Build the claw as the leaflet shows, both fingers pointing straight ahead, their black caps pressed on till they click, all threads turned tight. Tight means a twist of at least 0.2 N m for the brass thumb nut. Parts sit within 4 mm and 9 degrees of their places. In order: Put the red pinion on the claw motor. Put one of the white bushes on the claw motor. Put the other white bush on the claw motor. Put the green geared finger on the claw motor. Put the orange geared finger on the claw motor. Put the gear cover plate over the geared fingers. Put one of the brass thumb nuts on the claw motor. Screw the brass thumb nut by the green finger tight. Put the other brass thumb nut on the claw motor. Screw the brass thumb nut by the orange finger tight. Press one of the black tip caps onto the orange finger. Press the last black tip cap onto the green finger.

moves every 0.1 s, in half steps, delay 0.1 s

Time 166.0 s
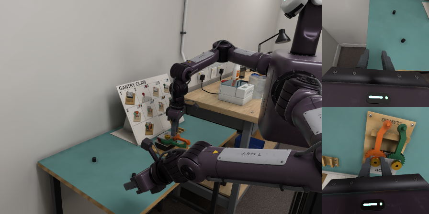C520 R526633523500600500467500406024e579539568 L488624414440565547561500579032e580550331

R503500501500510500500
R503500501500522500500e499496498
R503500501500530500500
R503500501500522500500
R501498502500510500500
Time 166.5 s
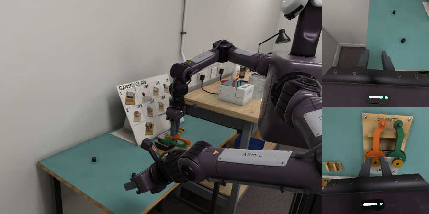C520 R526633523500600500452500412025e579539568 L488624414440565547561500579032e581551331

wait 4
R501498502500502500510
R501498502500502500507
hold
hold
hold
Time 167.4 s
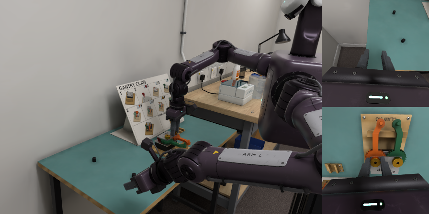C520 R526633523500600500451500413028e578539568 L488624414440565547561500579032e580551331

hold
hold
hold
R503500501500460500500
R503500501500422500500
R503500501500410500500
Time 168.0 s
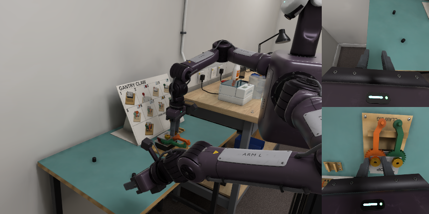C520 R525633523500600500469500405032e578538567 L488624414440565547561500579032e581551331

R504500502500410500500e497482495
R504498502500408500500
R503498501498416501481
R503500501500448500500
R501498502500482500500
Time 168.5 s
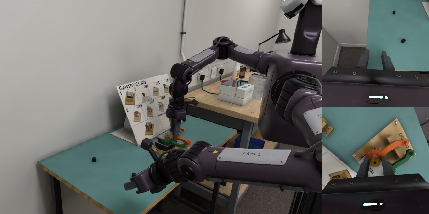C520 R526633522500600500547500412032e578535567 L488624414440565547561500579032e580550331

hold
hold
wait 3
R503498501500528500500e500498500
R503498501500554500500
R503498501500564500500
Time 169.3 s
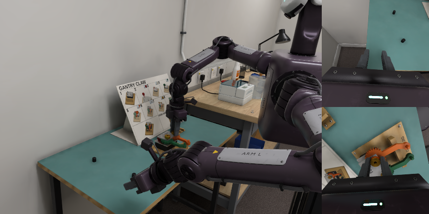C520 R525633523500600500538500408025e578535567 L488624414440565547561500579032e580551331

R503500501498566501500
R504500499498566501500
R506500501500562500500e497512499
R503500501500554500500
R503500501500542500500
